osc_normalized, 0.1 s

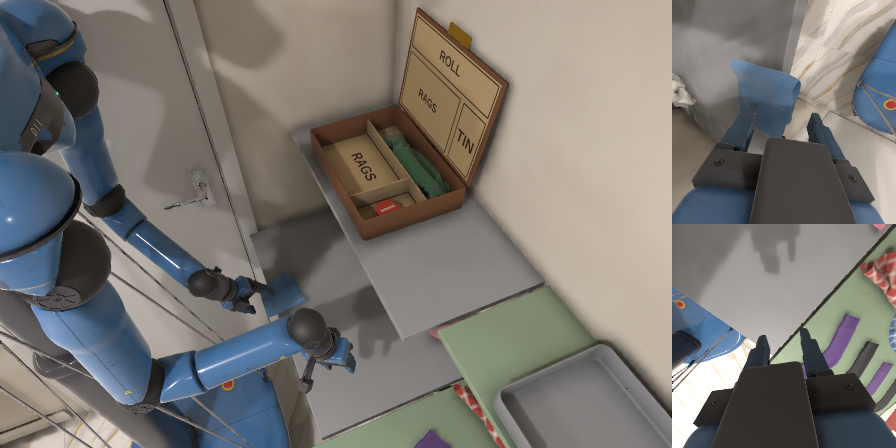R 423 -233 184, 26 1 -97, 79 -58 21, 45. L 296 110 24, 57 4 -82, -82 -5 -57, 73. Base. Camera 303 -669 1196, 20 63 -75, 93 -36 -5

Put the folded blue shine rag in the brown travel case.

[0.000, 0.000, 0.000, 0.000, 0.000, 0.000, 0.05, 0.031, -0.007, -0.015, 0.008, -0.079, -0.007, -0.55, 0.000, 0.000, 0.000]
